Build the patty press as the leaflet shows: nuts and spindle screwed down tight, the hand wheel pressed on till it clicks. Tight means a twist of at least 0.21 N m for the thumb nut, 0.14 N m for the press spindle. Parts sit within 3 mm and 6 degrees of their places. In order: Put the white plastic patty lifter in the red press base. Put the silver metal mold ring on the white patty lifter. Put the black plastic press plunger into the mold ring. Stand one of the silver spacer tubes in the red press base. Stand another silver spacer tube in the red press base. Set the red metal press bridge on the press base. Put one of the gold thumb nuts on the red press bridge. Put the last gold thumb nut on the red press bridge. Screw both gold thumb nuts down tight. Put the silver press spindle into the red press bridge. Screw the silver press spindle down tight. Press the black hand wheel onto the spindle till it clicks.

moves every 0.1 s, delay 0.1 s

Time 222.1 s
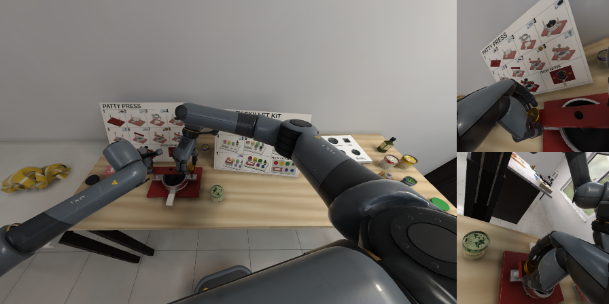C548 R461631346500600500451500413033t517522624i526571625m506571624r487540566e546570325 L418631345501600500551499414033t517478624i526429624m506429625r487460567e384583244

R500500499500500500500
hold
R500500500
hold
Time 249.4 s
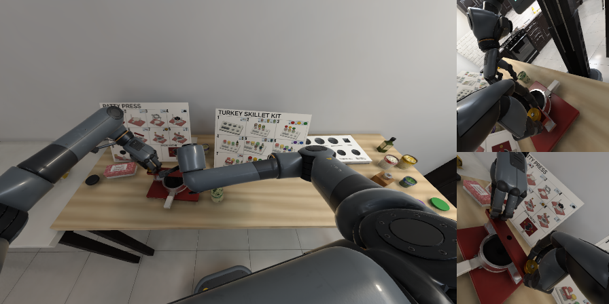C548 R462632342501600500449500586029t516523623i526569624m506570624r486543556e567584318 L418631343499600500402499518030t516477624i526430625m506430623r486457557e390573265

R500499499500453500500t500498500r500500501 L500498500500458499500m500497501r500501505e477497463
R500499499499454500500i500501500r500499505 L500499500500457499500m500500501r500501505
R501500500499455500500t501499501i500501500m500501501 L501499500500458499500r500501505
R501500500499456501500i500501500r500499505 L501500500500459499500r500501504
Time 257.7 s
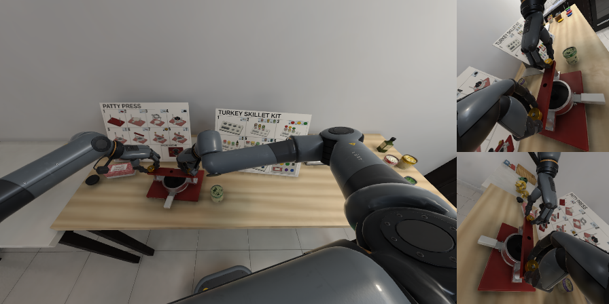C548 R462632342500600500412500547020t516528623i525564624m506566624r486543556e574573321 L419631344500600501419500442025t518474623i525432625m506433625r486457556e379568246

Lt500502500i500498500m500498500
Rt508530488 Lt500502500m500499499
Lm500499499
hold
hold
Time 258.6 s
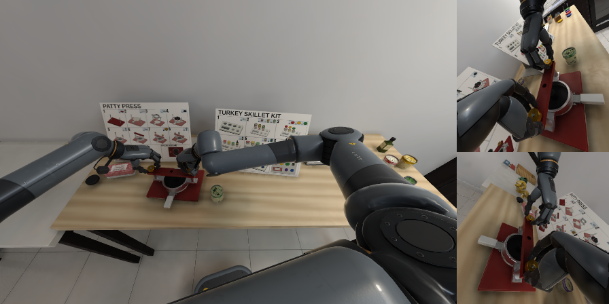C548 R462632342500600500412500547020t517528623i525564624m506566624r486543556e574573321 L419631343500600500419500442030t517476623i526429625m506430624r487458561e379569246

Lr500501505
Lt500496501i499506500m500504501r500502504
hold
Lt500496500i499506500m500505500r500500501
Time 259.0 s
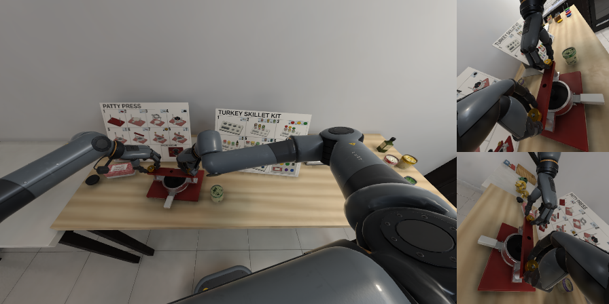C548 R462632342500600500412500547020t517528623i525564624m506566624r486543556e574573321 L419631343500600500419500442026t517475624i525432625m506432625r487460566e379569246

Lt500498499i500501499m500502499
Lt501486496i500506498m500507497r500500499
Lt503474491i499512496m500512495r500500497
Lt504467487i499517495m500516493
Lr500500497
Lm500516493r500500497
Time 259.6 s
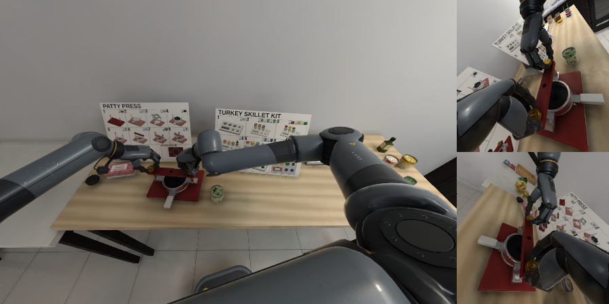C548 R462632342500600500412500547020t517528623i525564624m506566624r486543556e574573321 L419631343500600500419500442020t517472623i525435624m506434624r487460564e379569246

R500500501500503500500 Lr500500497
R500500501500507500500 Lr500500497
R500499501500509500500 Lt503472490i499514495m500514494r500500497
R500499501500510500500 Lt502480494i499510497m500511496
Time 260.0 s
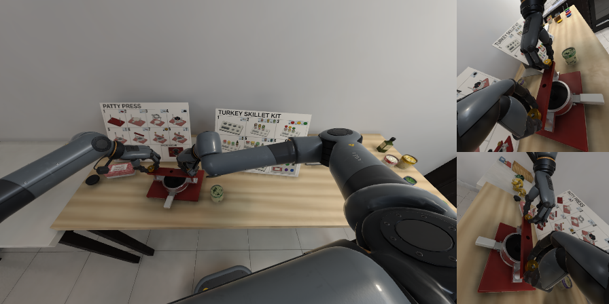C548 R462632342500600500415500553020t517528623i525564624m506566624r486543556e573574321 L419631343500600500419500442020t517472623i525436625m506434624r487460560e379569246

R500500501500511500500 Lr500499498
R500500501500511500500 Lt502480494m500510496r500499498
R500499501500508500500 Li499509497
R500499501500504500500
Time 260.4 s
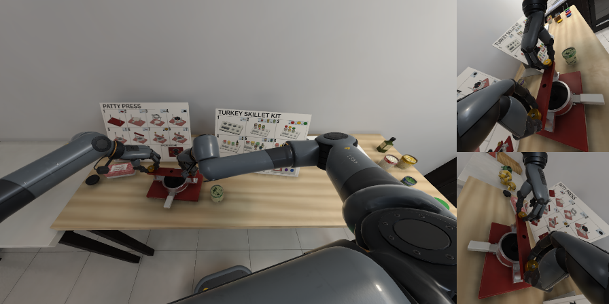C548 R462632342500600500424500565020t517528623i525564624m506566624r486543556e572577320 L419631343500600500419500442021t517472623i525435625m506434624r487459557e379569246

Li499510497r500498499
Lt502478493m500511496
Rt505530488
R500499501500503500500
R500499501500509500500
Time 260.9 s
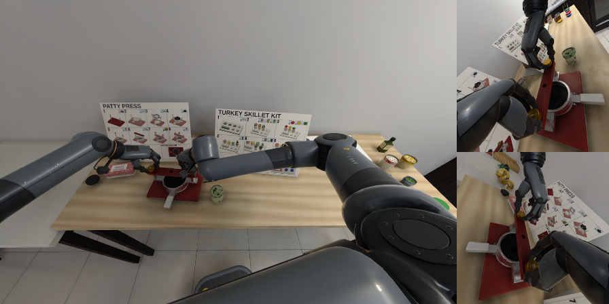C548 R462632342500600499426500567020t516528623i525564624m506566624r486543556e572578320 L419631343500600500419500442021t517472623i525435625m506434625r486457556e379569246

R500499501500512500500e494504500
R500499502500513500500
R500499502500510500500
hold
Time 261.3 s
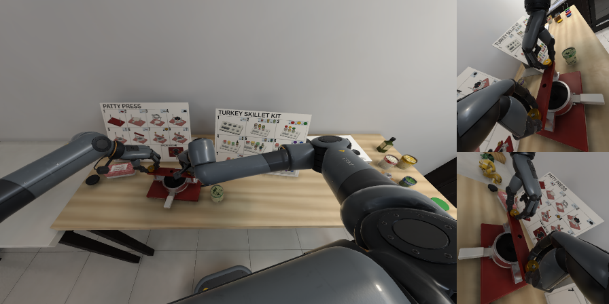C548 R462632342500600499437500577020t515529623i525564624m506566624r486543556e570580320 L419631343500600500419500442021t517472623i525435625m506434625r486457556e379569246

R501499502500502500500
Rt509530488m500485494
hold
R501500502501503499500
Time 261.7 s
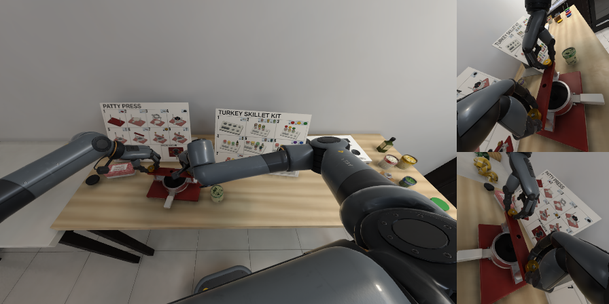C548 R462632342500600499438500579020t515528623i525564624m506566624r486543556e569580320 L419631343500600500419500442021t517472623i525435625m506434625r486457556e379569246

R500500502500508499500
R500499502500511500500
R501499502500511500500
R501499502500509500500
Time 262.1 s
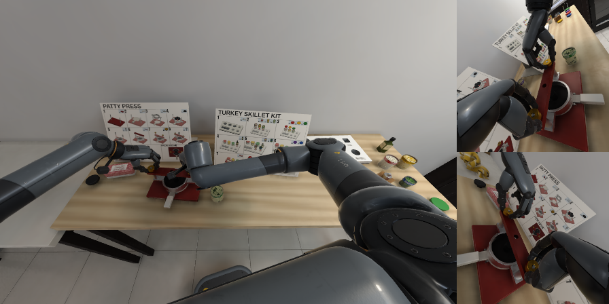C548 R462632342500600499449501586020t516528623i525564624m506566624r486543556e567582319 L419631343500600500419500442021t517472623i525435625m506434625r486457556e379569246

hold
Lt502477492i499512496m500512495
Lt502475492i499513496m500513495
hold
R501500502500503500500
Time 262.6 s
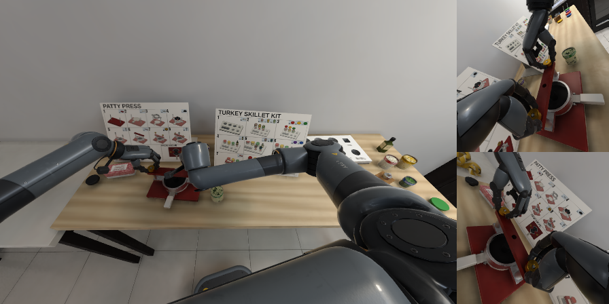C548 R462632342500600499452500588020t515528623i525564624m506566624r486543556e566583319 L419631343500600500419500442021t517472623i525435625m506434625r486457556e379569246

R501500502500508500500 Lt502473490i499514495m500515494
R501499502500511499500 Lt502472489
R501500502500511499500e491501501
R501500502500509500500 Lt503471489i499515495
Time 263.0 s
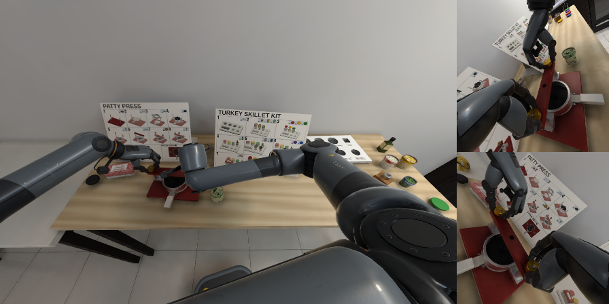C548 R462632342500600499461501592020t515528623i525564624m506566624r486543556e564584319 L419631343500600500419500442020t517472623i525436624m506434625r486457556e379569246

Rt510530488 Lm500516493
hold
Lt503472489i499514495
hold
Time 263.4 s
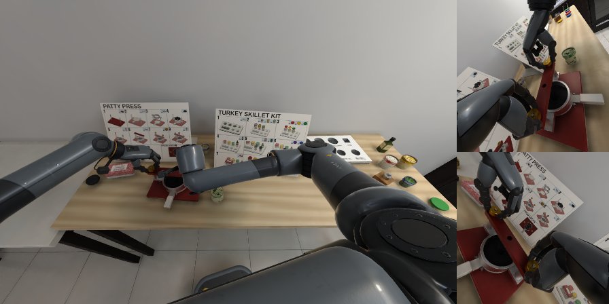C548 R462632342500600499466500594020t516528623i525564624m506566624r486543556e562584319 L419631343500600500419500442020t517472623i525436624m506434625r486457556e379569246

R500500501500500500500
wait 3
Rt506519495i499492498m500491497 Lt501483495i499508498m500509497
R501500502500502499500t501503500i500499500m500498500 Lt500497500i500501500m500502500
Rt500499500i500501500m500501500 L500500502t500501500i500499500m500499500
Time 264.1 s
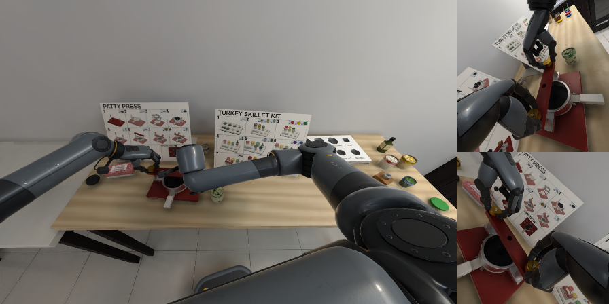C548 R462632342500600500466500594021t516528623i525564624m506566624r486543556e562584319 L419631343500600500419500442021t516472623i525435624m506434625r486457556e379569246

R501500501t500499500i500501500m500502500 Lt500501500i500499500m500499500
Rt501499500i500502500m500503500 Lt500501499i500498499m500498499
Rt501499500i500502500m500503500 Lt500502500i500498500m500497500
Rt501496499i501505500m500504500r500499503 Lt500505500i501495500m500495500r500501503
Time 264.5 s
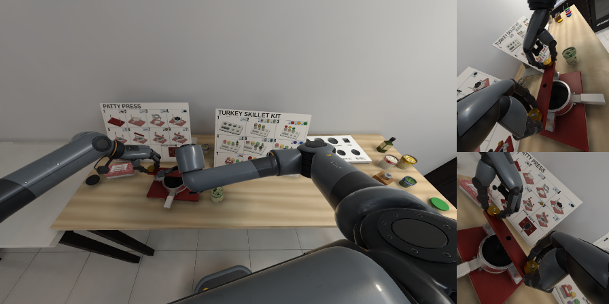C548 R462632342500600500467500594026t515525624i525567624m506568624r486543556e562584319 L419631344500600500419500442026t517475624i525433625m506432625r486457556e379569247

Rt501496499i501506500r500498506 Lm500497500r500502506
Rt501497500i500503500r500497507 Lt500503500r500503506
Rr500499506 Lt500501500r500502506
Rt500500501r500499504 L501500499t500499500r500501505
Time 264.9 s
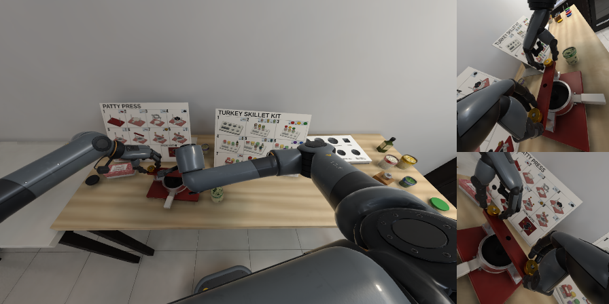C548 R462632342500600500467500594035t517521623i526572624m506572624r487540563e562584319 L419631344500600500419500442034t517479624i526428625m506428625r487460562e379569246

R499500499r500500503 L501500498
Rt500501500
hold
hold
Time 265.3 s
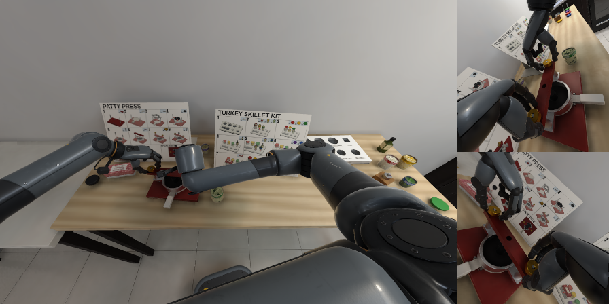C548 R462632342500600500467500594034t517521624i526572624m506572624r487540566e562584319 L419631343500600500419500442033t517478624i526428625m506428624r487460566e379569246

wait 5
R505484500500501500500t500495500i500505500m500505500 L500484495
R514470500500504500500t500491500i501509500m500509500 L500473486
R534472500500510500500 L500485465
R554481500500515500500e539493493 L501505447
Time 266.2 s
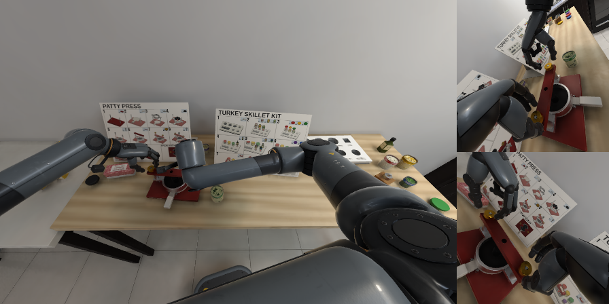C548 R466624342500600500472500596046t517516623i526578624m506578625r487540566e568582319 L419625339500600501419500442033t517478624i526428625m506428624r487460566e376564238

R563487500500518500500e546492488 L502513449
R565491501500519500500e547493483 L502513464
R566496502499520500500e546492479 L501509483
R565498503499520499500e546490476 L500504496
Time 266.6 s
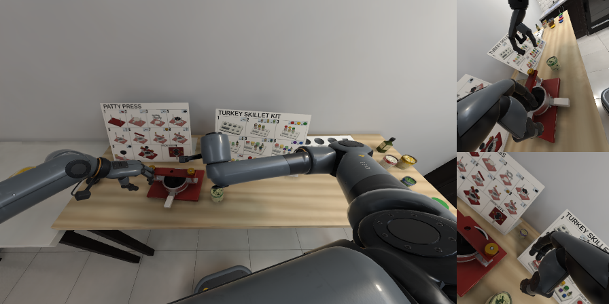C548 R490619343499600500494500600051t517513623i527580624m506581625r487540566e583580315 L419629322500600501419500442033t517478624i526428625m506428624r487460566e374558228

R565498503499519499500e544484473
R564498501500519499500e542479471
R558499500500518499500e536480471
R551499500500515499500e527500467
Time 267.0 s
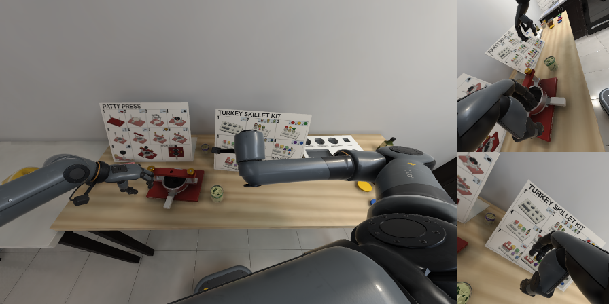C548 R521617343499600500527500596051t517513623i527580624m506581625r487540566e607571299 L419630320500600500419500442033t517478624i526428625m506428624r487460566e374558226

R550500501500515499500e521525458
R557501502500517499500e519529452
R564502502499519499500e521510453
R566502501500520499500e521493457
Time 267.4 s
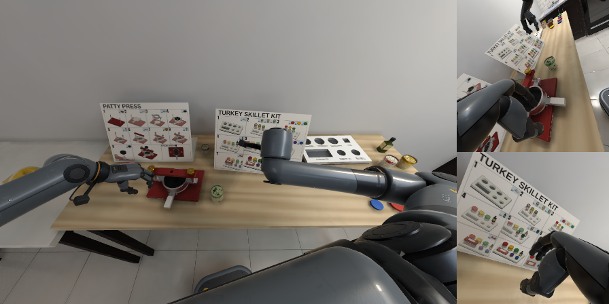C548 R545617344499600500549501587051t517513623i527580624m506581625r487540566e617578280 L420630320500600500419500442033t517478624i526428625m506428624r487460566e374558226

R566502501500520499500e519487460
R565502502500520499500
R566502503500520499500
R565503502500519499500
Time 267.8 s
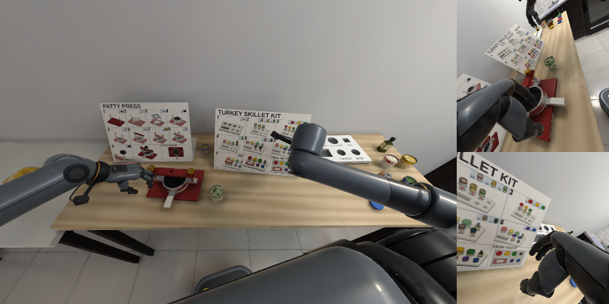C548 R570617345499600500570501571051t517513623i527580624m506581625r487540566e622574267 L419630320500600500419500442033t517478624i526428625m506428624r487460566e374558226

R566505502500519499500e502504473
R566505502500520499500e501502480
R566505502500520499500e500502485
R566506502500520499500e500503489
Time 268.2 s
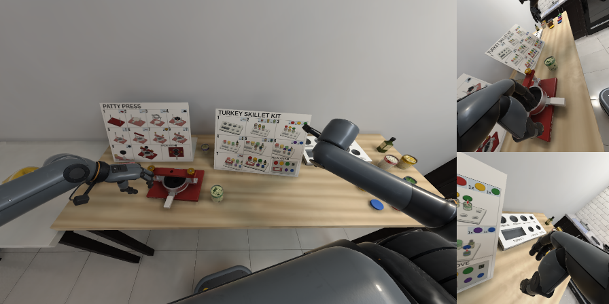C548 R602619346499600500589501545051t517513623i527580624m506581625r487540566e623576253 L419630320500600500419500442033t517478624i526428625m506428624r487460566e374558226

R566507502500520499500e500502494
R566508501500520499500e499503499
R566508502500519499500e499502504
R566509502500519499500e500499509
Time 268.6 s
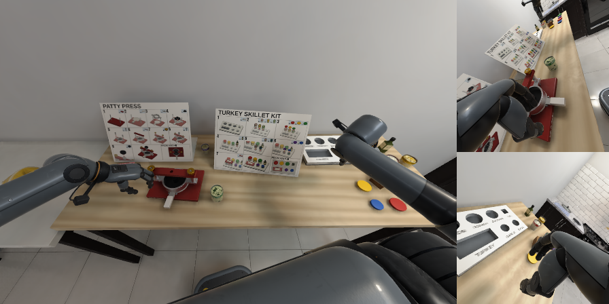C548 R627621346499600500598501521051t517513623i527580624m506581625r487540566e623577252 L419630320500600500419500442033t517478624i526428625m506428624r487460566e374558226

R566510502501520499500e499500513
R566512502501520499500e498500518
R565515501500519500500e497500524
R564519501500519499500e495501530
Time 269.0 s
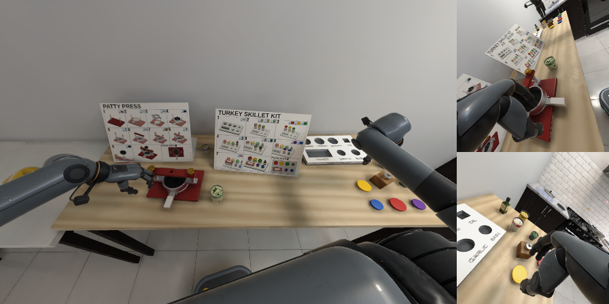C548 R656626347499600500600501492051t517513623i527580624m506581625r487540566e623577258 L419630320500600500419500442033t517478624i526428625m506428624r487460566e374558226

R556522501500516499500
R540523501501511499500
R523520500501507499500
R510512499
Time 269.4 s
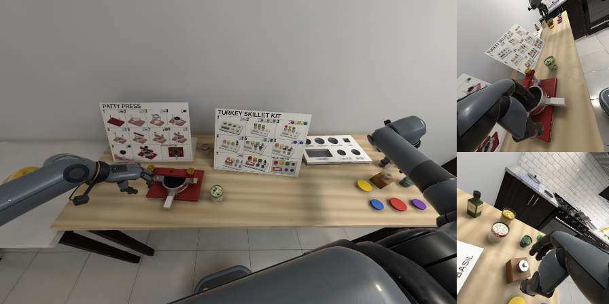C548 R678634348499600500595501470051t517513623i527580624m506581625r487540566e619578271 L419630320500600500419500442033t517478624i526428625m506428624r487460566e374558226

hold
R500500499500500499500
hold
R501502499t500506500i500496500m500496500
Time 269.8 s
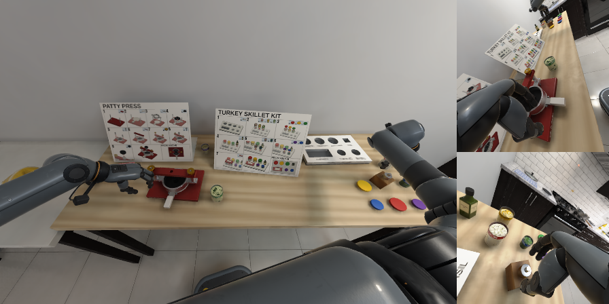C548 R681637348500600500594500467051t517513623i527580624m506581625r487540566e618579273 L419630320500600500419500442033t517478624i526428625m506428624r487460566e374558226

R503505495t500507500i500495500m500495500
R504509493m500495500
R502515496t500504500i500496500m500495500
R501519499t500503500i500496500m500495500
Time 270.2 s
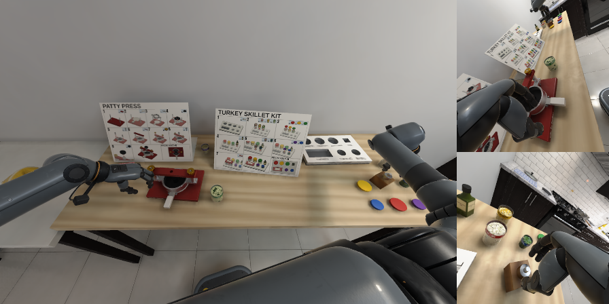C548 R682639346500600500594500467041t517518623i526576624m506576624r487540566e618580272 L419630320500600500419500442033t517478624i526428625m506428624r487460566e374558226

R500519500t500503500i500496500m500495500
R500514501t500503500i500496500m500495500
R500507500t500504500i500496500m500495500
R499502499500500499500t500504500m500495500
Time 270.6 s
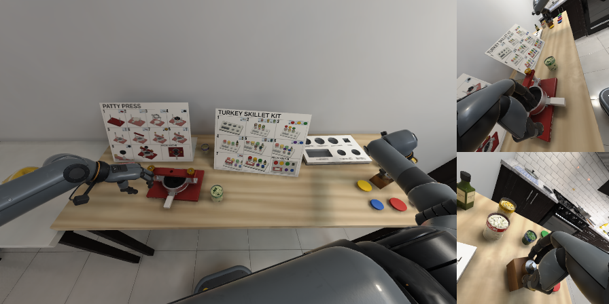C548 R682647346500600500594500467031t517522624i526571624m506569625r487540566e616583274 L419630320500600500419500442033t517478624i526428625m506428624r487460566e374558226

R500500499t500504500i500496500m500495500
Rt500504500m500495500
Rt500499500i500497500m500495500
Rt500501500i500501501m500499500
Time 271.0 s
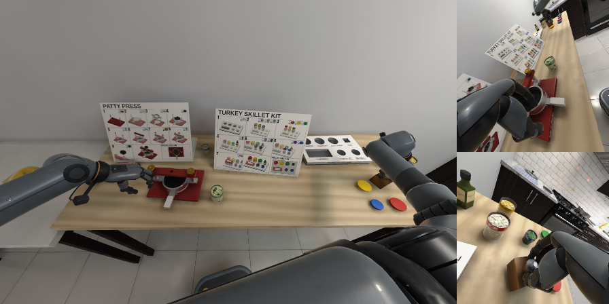C548 R682647346501600500594499467024t517525624i525567624m506565625r487540566e616583274 L419630320500600500419500442033t517478624i526428625m506428624r487460566e374558226

Rt500508498i500498499m500497498r500500499
Rt501516496i500495498m500495497r500500497
Rt502522494i499491497m500491496
Rt502519494r500500497
Rt502517496i499492499r500500497
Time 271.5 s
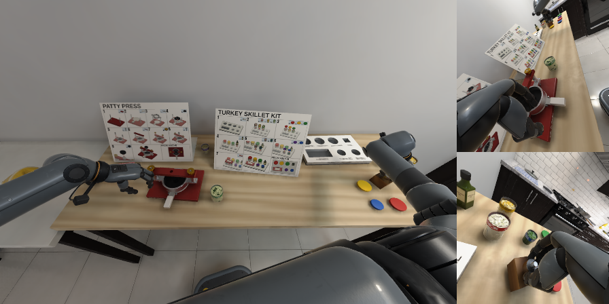C548 R682647346501600500594499467022t517527623i525567624m506564624r487540564e616583274 L419630320500600500419500442033t517478624i526428625m506428624r487460566e374558226

Rt501512497i500494499m500493498r500500497
R500499500r500500497
Rr500500497
hold
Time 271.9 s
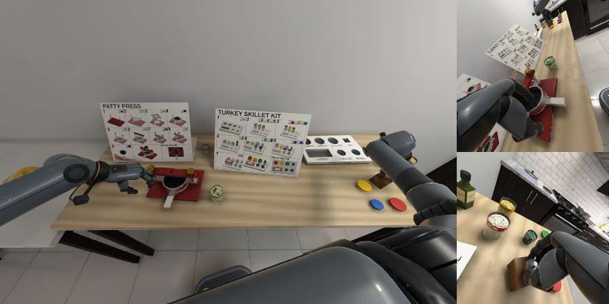C548 R682647346501600500594499467022t517527623i525567624m506564625r487540560e616583274 L419630320500600500419500442033t517478624i526428625m506428624r487460566e374558226

Rr500501498
hold
R500498500
R500485500r500501499
R499468500
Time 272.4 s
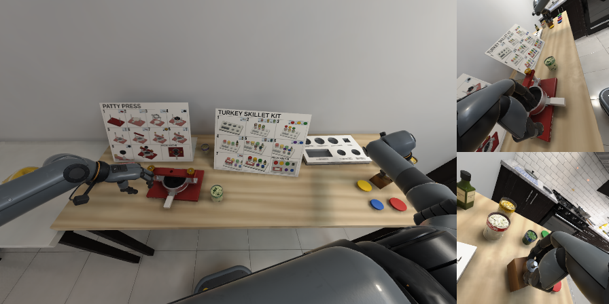C548 R682646346501600500594499467022t517527623i525567624m506564625r487541558e616583274 L419630320500600500419500442033t517478624i526428625m506428624r487460566e374558226

R492453500500496500500r500501499e513479484
R483446500500490500500t502515496i499493498m500492496r500501499
R470453501499481500500t502517496i499492498m500491496
R457465503499473501500t502519495i499491498m500490496
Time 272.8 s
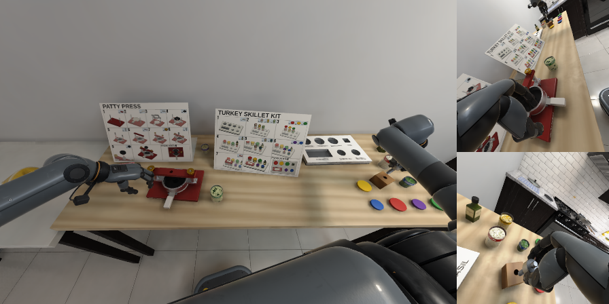C548 R677626346501600501597499477022t517527623i525567624m506564624r486543556e621576267 L419630320500600500419500442033t517478624i526428625m506428624r487460566e374558226

R451476503499469501500
R451483503500468500500
R451488504500468500500e502497472
R451490504500468501500e501497476
